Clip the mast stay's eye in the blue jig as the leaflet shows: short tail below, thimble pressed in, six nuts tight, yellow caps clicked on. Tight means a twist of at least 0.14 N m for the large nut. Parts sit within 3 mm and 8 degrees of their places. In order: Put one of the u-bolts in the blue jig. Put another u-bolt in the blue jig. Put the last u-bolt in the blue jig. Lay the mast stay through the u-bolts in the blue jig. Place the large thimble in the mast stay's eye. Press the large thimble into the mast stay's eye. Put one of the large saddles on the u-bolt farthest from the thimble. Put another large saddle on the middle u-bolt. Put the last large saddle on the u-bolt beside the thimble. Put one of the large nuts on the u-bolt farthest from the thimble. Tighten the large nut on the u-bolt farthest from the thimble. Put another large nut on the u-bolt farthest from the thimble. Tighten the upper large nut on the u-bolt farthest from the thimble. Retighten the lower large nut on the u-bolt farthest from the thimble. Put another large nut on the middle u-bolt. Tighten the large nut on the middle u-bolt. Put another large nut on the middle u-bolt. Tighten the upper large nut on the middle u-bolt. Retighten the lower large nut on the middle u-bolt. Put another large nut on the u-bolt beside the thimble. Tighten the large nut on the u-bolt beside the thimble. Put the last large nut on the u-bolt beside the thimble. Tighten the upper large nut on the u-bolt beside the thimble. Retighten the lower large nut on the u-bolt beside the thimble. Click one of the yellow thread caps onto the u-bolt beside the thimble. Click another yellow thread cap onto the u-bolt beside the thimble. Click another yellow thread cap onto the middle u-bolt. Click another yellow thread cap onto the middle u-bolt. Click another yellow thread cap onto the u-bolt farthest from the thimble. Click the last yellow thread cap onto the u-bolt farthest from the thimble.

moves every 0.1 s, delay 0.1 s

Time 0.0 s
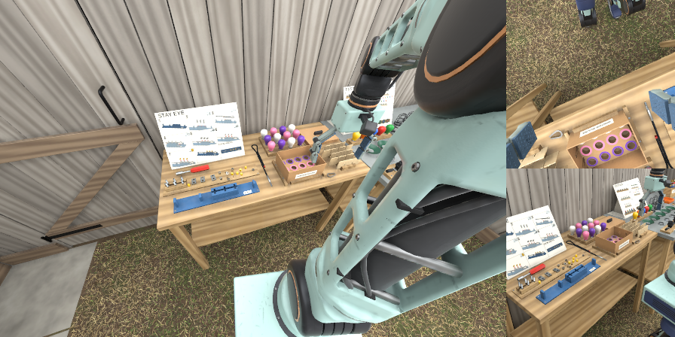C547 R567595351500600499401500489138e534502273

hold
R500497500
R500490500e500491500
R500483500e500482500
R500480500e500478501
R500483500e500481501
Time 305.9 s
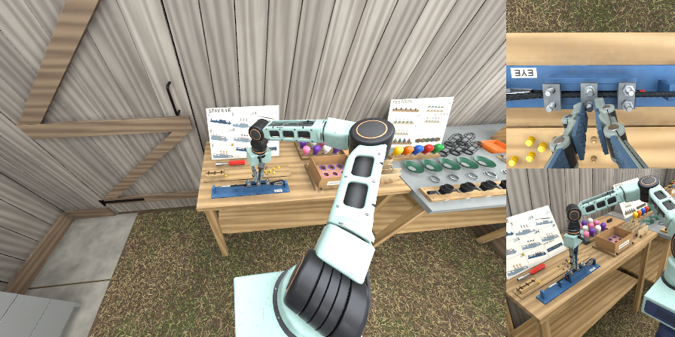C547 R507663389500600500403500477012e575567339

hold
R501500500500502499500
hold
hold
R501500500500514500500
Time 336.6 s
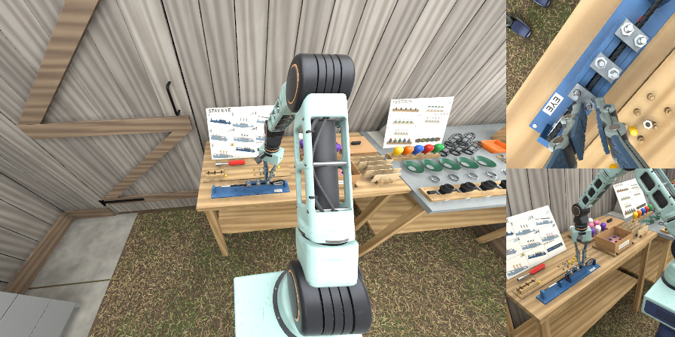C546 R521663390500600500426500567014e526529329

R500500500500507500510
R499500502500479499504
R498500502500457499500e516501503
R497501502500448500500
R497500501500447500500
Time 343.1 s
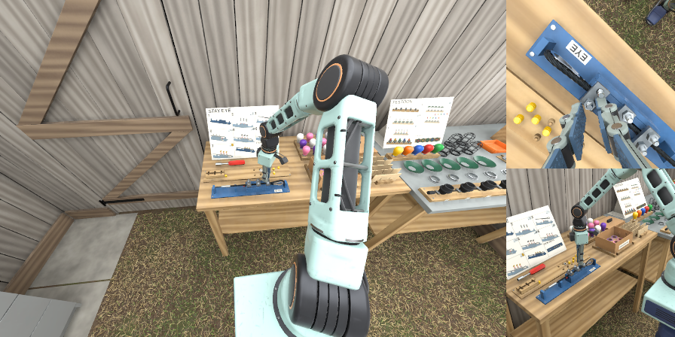C547 R518663390500600500450500413014e542532331

R503500503500552501500
R503500503500554501500
R503500502500553500496
R503500501500553500500
R504500500500554500504e486498498
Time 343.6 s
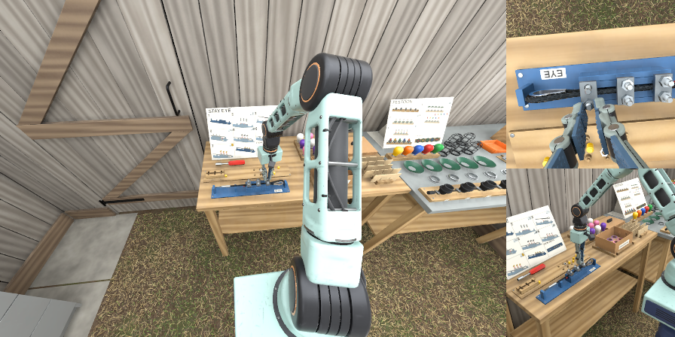C547 R519663391500600500400500493013e533530330

R504500500500553500500
R503500499500553500500
R503500499500550500500
R502500499501531500500
R501500500501510500500
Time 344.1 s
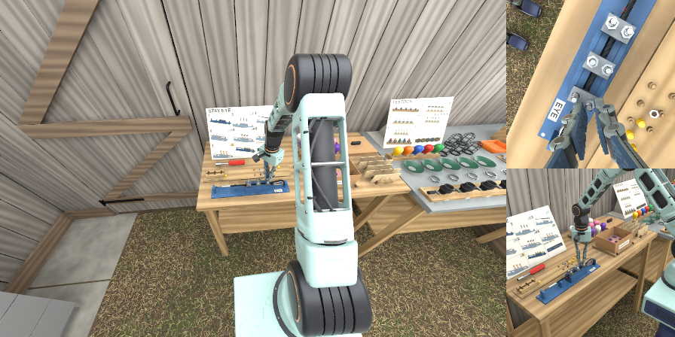C547 R521663390500600499436500577012e526529329

hold
hold
R499500502500478499510
R498500503500455499505
R497500502500447500500
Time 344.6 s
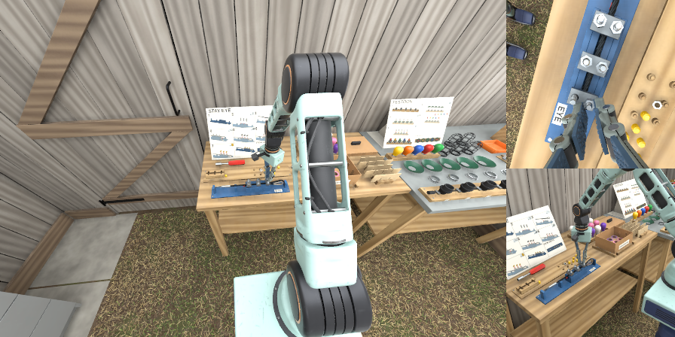C547 R521663391501600500423500564016e528530330

R496500501500446500500
R496500500500447500500
R496500499500447500500
R497500498500446500500
R496500498500446499500
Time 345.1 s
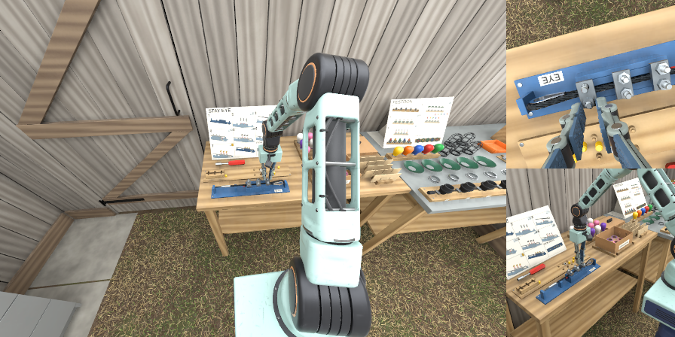C547 R519663391500600500405500467018e537531331

R497501498500448499500e519504502
R497501497500451500500
R500502498500470500500
R500504499500490500500
R499503500
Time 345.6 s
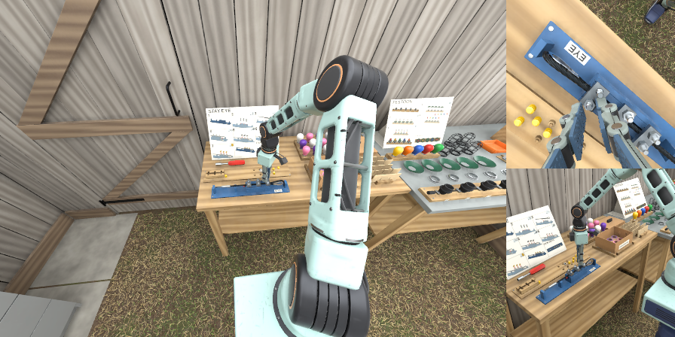C547 R518663390500600500455500410018e544533331

hold
hold
R499501500
R499499501500504500492
R500499502500523501500
R502499503500543501500
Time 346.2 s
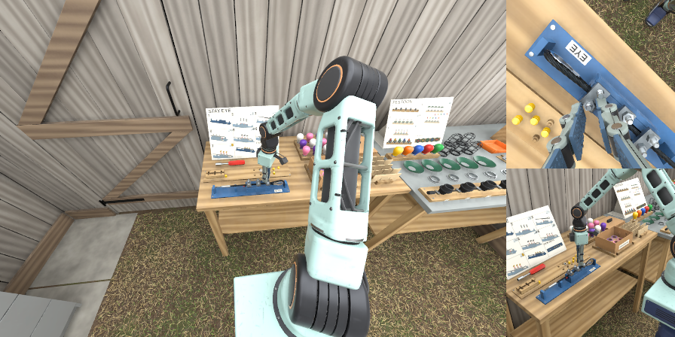C547 R517663390500600500450500413015e543533331

R503500502500552500500
R503500502500553500500
R504500501500553500494
R504500501500554500500
R504500500500554500500
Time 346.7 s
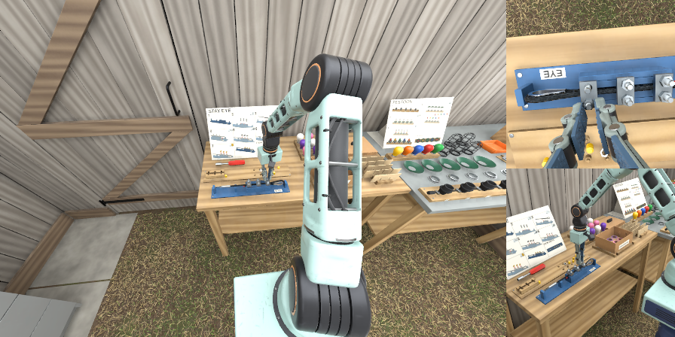C547 R519663391500600500400500493014e533531331

R504500499500553500500
R503500498500552500504
R502500498500549500500
R501500499500531500500
R500500500500507500510
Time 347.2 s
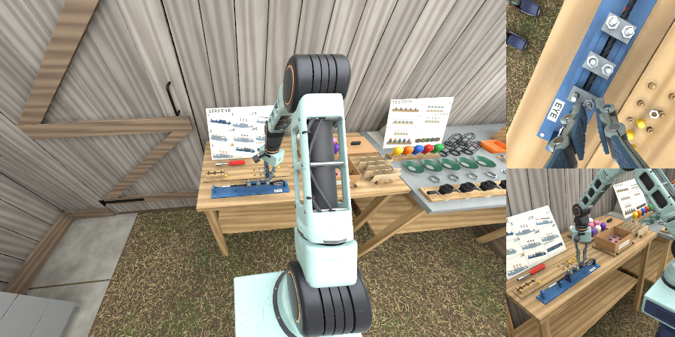C547 R521663390500600500436500577014e525530330

R499500501500478499504
R498500502500457499500
R497500502500449500500e521502502
R497500501500447500500
R497500501500448500500
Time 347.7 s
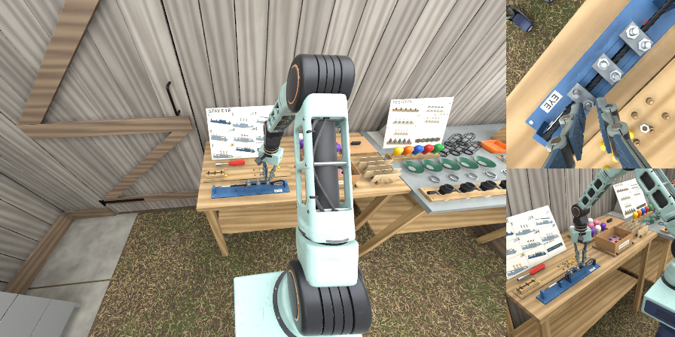C547 R520663391500600500407500537018e530530330

R496500500500448500500
R497500498500447500500
R497500498500447499500
R497500498500446499500
R497500498500451500500
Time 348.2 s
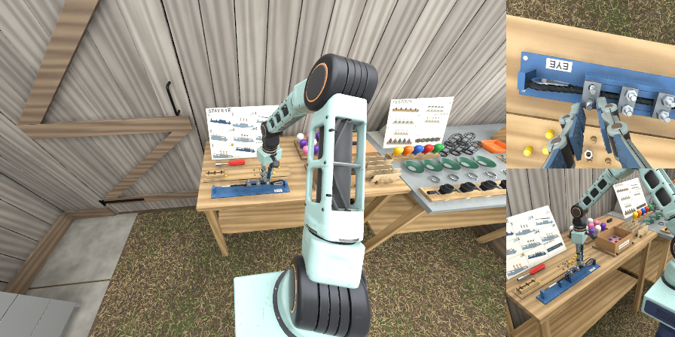C547 R518663391500600500426500433018e541532331

R499500498500470500500
R500500499500493500491
R500500501500521501500
R502500503500542501500
R503500503500551500500
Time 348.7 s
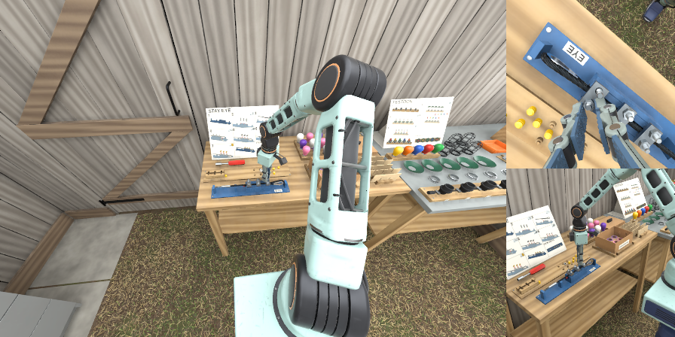C547 R518663390500600500443500418014e542532331

R503500502500554500500
R503500502500554500494e486497499
R504500501500553500500
R504500500500552500500
R504500500501554500500
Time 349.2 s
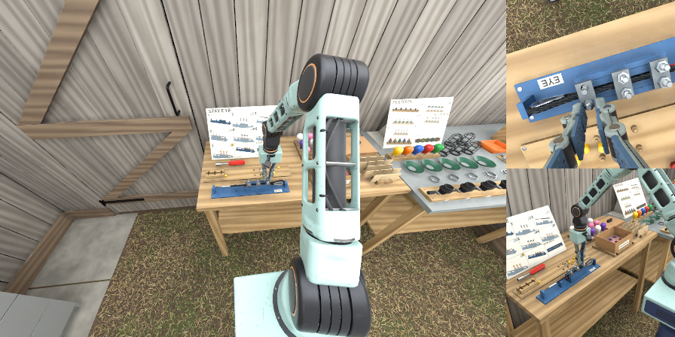C547 R520663391500600499401500513014e532531330

R503500499500553500500
R503500498500549500500
R502500499500531500500
R501500500500510500500
hold
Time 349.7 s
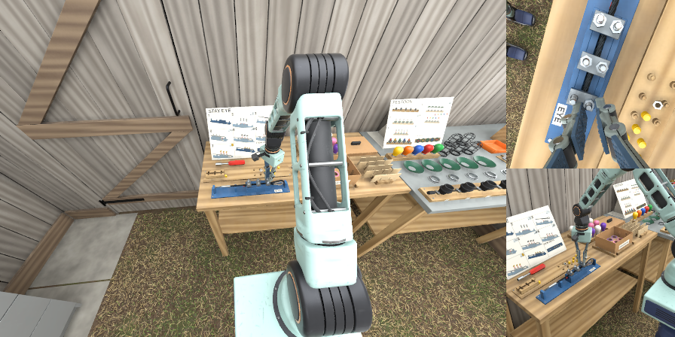C547 R521663390500600500439500579014e526530330

hold
R499500502501478499510
R497500503501455499504
R497500502500446500500
R497500502500446500500
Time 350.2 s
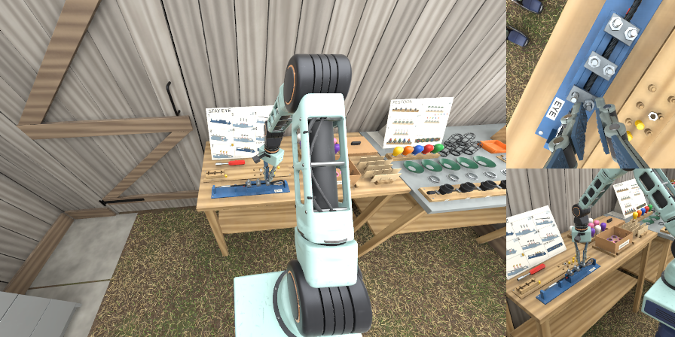C547 R521663391500600500417500556014e528530330

R496500501500447500500
R496500500501447500500
R496500499500446500500
R497500497500446499500e520504501
R497500497500446500500
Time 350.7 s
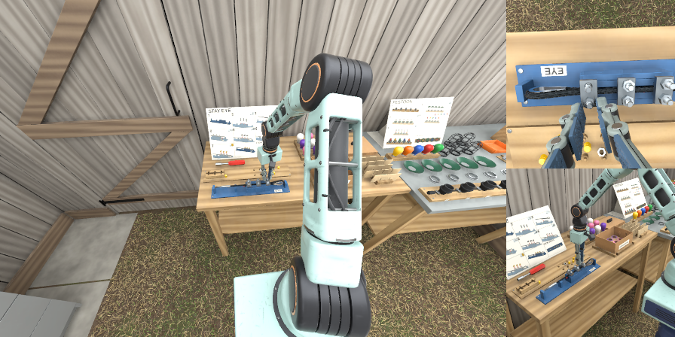C547 R519663391500600500409500459018e537531331

R498500497500451500500
R499500498500470500500
R499500499500494500491
R501500501500521500500
R502500503500543500500
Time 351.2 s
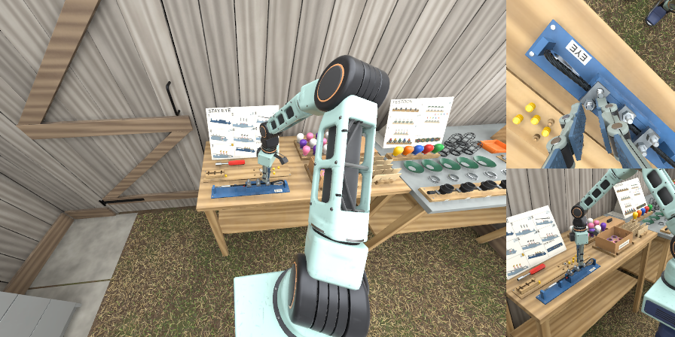C547 R518663390500600500450500413015e543532331

R502501503500552501500
R503501503500553501500
R503500501500554500494
R504501501500554500500
R504501500500552500500
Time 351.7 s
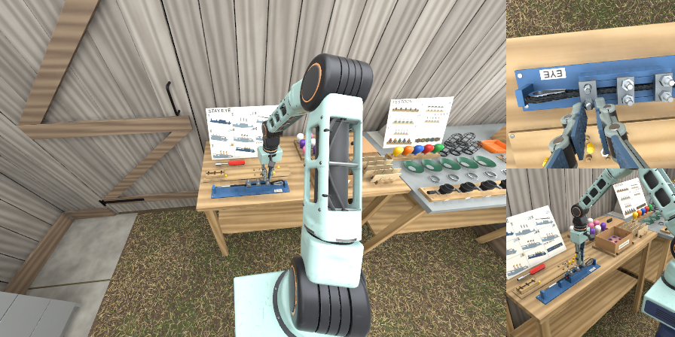C547 R519663391500600500400500494014e533531330

R504501499500552500500
R503501498500554500500
R503501498500549500500
R502501499500530500500
R500501500500508500510
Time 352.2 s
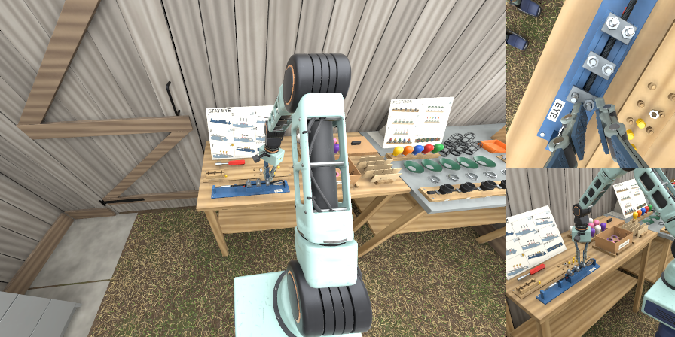C547 R521663390500600500431500573014e526530330

R499500502500479499504
R498500502500457499500e516501502
R497500502501448500500
R497500501500446500500
R496500501500445499500
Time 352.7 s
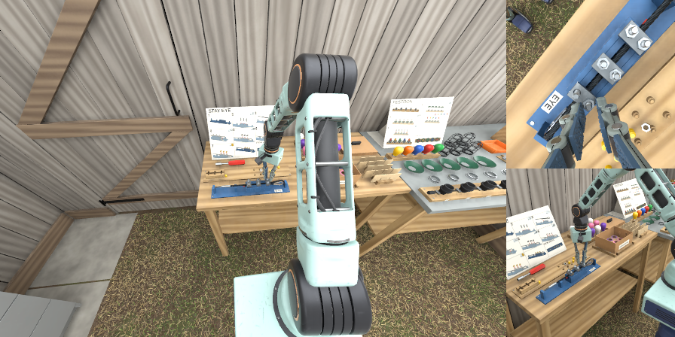C547 R520663391500600500404500528018e532530330

R496500500500447499500
R496500498500447500500
R497500498500448500500
R497500498500447500500
R498500498500451500500
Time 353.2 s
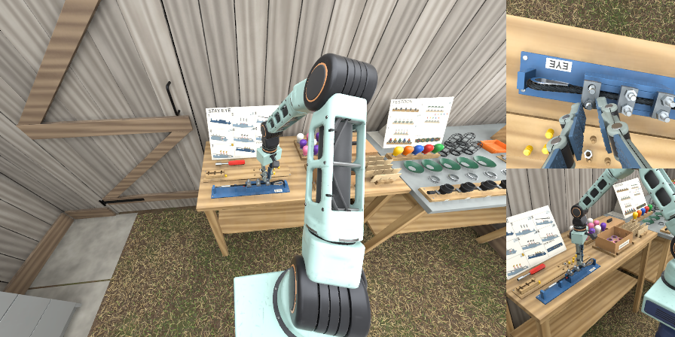C547 R518663390500600500426500433018e541532331

R499500498500470500500
R500500499500493500491
R500500501500521500500
R502500503500543500500
R502500503500551501500e486497500
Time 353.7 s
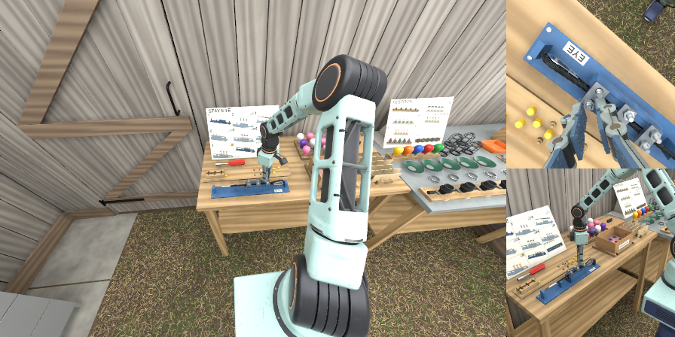C547 R518663390500600500443500418015e542532331

R503500503500554501500
R503500502500554500494
R503500501500553500500
R504500500500552500500
R504500500500553500500
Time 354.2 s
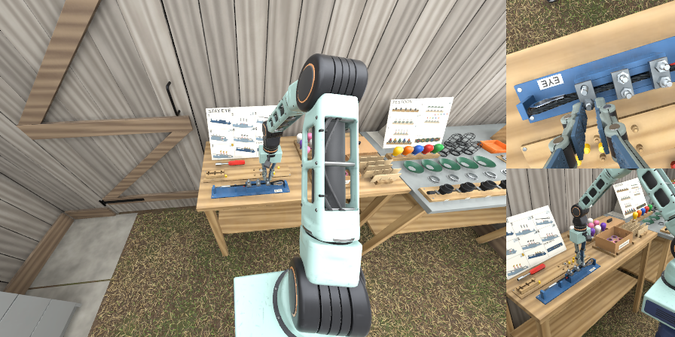C547 R520663391500600500401500514014e532530330

R503500499500553500500
R503500498501550500500
R502500499501531500500
R501500500500511500500
hold
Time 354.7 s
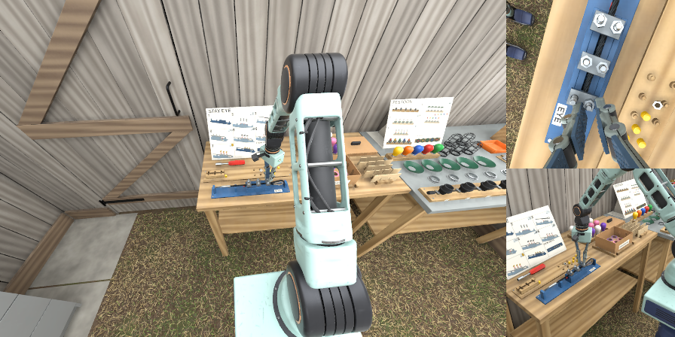C546 R521663390500600500438500578014e525529329

R500500501
R500500501500496499510
R499500502500477499504e510501501
R497500502501457500500
R498500501500448500500
